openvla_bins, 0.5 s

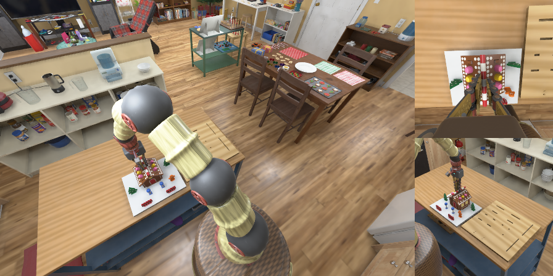R -366 155 920, 0 62 78, 84 -42 33, 12. Base. Camera 1850, 1 -62 -78

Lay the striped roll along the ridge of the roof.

129 134 133 129 128 130 0 128 128 128
